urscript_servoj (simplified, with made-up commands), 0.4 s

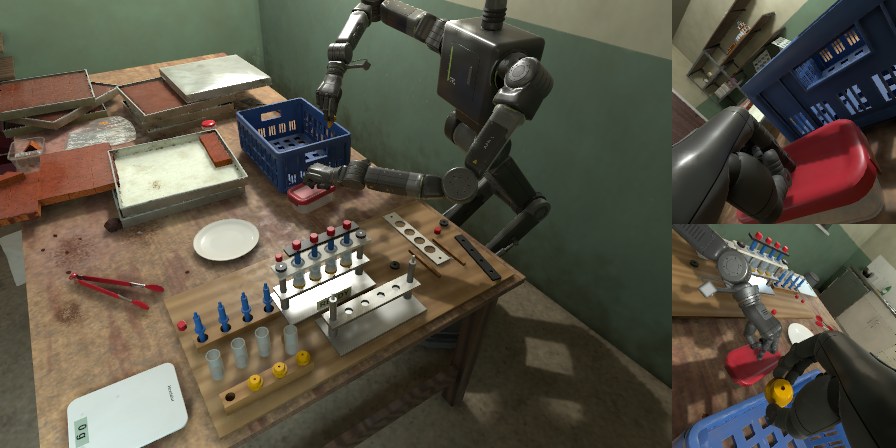R joints 118 65 -131 118 100 -23 -11, 435 -198 248, 11 14 -98, 59 79 18, 28, tips 15 26 124, 24 68 126, 6 69 125, -10 42 59, -21 40 53. L joints 40 16 -54 73 68 -25 -33, 553 -52 73, 28 -39 -88, -50 72 -48, 0, tips 21 -44 81, 17 -48 125, 6 -44 75, -10 -40 66, -22 -39 60. Torso joints 291. Base. Camera 885 1133 886, -26 -74 -62, -94 33 1
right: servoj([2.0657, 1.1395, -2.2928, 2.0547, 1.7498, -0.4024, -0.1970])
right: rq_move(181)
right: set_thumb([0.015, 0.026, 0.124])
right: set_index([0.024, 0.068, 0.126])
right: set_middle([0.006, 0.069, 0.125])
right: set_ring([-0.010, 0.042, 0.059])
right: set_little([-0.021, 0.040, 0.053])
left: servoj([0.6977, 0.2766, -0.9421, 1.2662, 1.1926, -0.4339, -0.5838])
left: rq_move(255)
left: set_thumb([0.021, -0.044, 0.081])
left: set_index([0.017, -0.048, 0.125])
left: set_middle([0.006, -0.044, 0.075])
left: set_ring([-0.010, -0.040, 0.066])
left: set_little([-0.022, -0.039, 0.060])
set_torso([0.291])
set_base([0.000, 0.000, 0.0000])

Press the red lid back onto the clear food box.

right: servoj([2.0556, 1.2545, -2.0771, 2.0255, 1.8144, -0.6383, -0.2204])
right: rq_move(222)
right: set_thumb([0.016, 0.035, 0.122])
right: set_index([0.023, 0.064, 0.125])
right: set_middle([0.006, 0.065, 0.124])
left: servoj([0.7131, 0.2958, -0.9162, 1.3656, 1.0500, -0.5301, -0.4149])
left: set_index([0.016, -0.048, 0.125])
left: set_little([-0.022, -0.038, 0.060])
set_torso([0.294])
set_base([0.000, 0.000, -0.0003])
